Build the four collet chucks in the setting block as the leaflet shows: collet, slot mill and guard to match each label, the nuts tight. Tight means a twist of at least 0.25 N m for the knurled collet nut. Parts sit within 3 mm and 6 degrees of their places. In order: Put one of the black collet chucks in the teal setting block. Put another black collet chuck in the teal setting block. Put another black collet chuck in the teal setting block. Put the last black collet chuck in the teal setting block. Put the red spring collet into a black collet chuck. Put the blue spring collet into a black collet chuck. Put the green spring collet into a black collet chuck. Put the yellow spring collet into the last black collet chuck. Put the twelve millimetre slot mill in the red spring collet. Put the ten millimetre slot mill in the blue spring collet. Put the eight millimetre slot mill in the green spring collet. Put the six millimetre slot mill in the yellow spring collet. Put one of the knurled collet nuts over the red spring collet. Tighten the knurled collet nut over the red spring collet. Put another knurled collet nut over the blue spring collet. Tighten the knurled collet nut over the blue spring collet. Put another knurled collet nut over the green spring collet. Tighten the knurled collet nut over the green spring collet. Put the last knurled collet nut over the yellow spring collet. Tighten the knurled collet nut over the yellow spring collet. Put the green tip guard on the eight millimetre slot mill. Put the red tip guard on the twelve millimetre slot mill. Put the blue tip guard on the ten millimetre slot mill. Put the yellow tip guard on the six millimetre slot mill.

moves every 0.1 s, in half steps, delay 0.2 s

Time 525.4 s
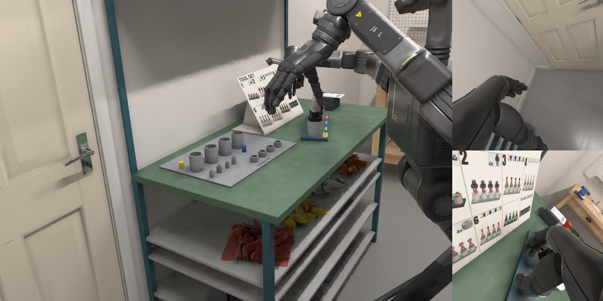C521 R567619723498600503530498595038t515520624i524574626m506573625r490540566l479539560e637575676 L535559471500600500598500520096t515512623i521394624m504394625r487393622l472396602e593550416

R418530418497512500500
R421534417498512499500
R419534416498510499500
R419534416498510499500
R418532418498510499500
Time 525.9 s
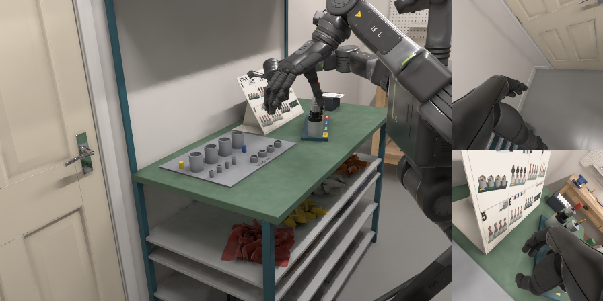C521 R545629701499600502540499592038t515520624i524574626m506573625r490540566l479539560e611571671 L534559471500600500598500520096t515512623i521394624m504394625r487393622l472396602e593549416

R421532417500508500500
R421534417499508502500
R421534417499508502500
R422534419499508502500
R430532425500506500500
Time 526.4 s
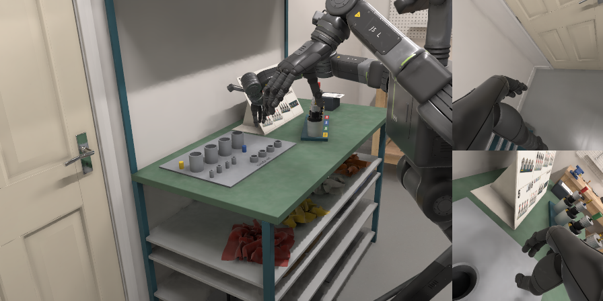C521 R527638682500600501546499589038t515520624i524574626m506573625r490540566l479539560e592573661 L534559471500600500598500520096t515512623i521394624m504394625r487393622l472396602e593549416

R442532439
R460526457
R483520480
R497512495
hold
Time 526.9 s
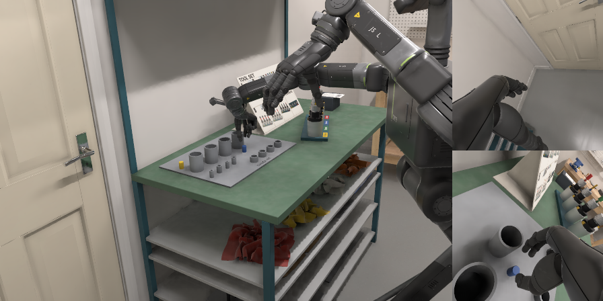C521 R510647665501600500550499586038t515520624i524574626m506573625r490540566l479539560e573580643 L534559471500600500598500520096t515512623i521394624m504394625r487393622l472396602e593549416

R502500501
hold
hold
hold
hold
